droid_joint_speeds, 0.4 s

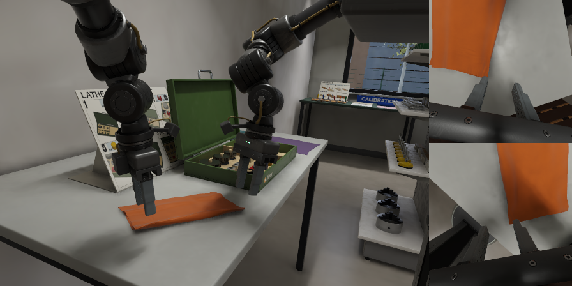R joints 61 8 -112 108 -65 -41 126, 315 -35 78, 8 14 -99, 85 -52 0, 43. L joints 74 25 -120 91 -49 -7 33, 446 180 78, -8 -13 -99, -85 52 0, 43. Torso joints 945. Base. Camera 67 647 348, 44 -87 -23, -88 -46 7

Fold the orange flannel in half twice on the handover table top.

[0.15, 0.14, 0.01, -0.22, 0.26, 0.35, -0.98, 0.61, -0.07, 0.09, 0.07, 0.22, 0.02, -0.25, 0.63, 0.61, 0.000, 0.000, 0.000, 0.000]
